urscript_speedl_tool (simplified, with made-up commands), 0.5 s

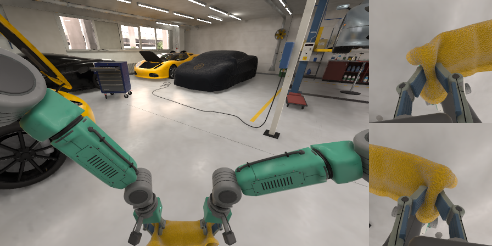R 84 553 294, -14 99 0, 99 14 0, 12. L -95 553 294, 14 99 0, 99 -14 -1, 12. Base. Head 0 26. Camera 1276, 0 44 90, 100 0 0

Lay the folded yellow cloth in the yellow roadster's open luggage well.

right: speedl(in_tool([0.000, 0.000, 0.000, 0.00, 0.00, 0.00]), a=5)
right: rq_move(240)
left: speedl(in_tool([0.000, 0.000, 0.000, 0.00, 0.00, 0.00]), a=5)
left: rq_move(241)
set_base([0.065, 0.000, 0.011])
set_head([0.00, 0.00])
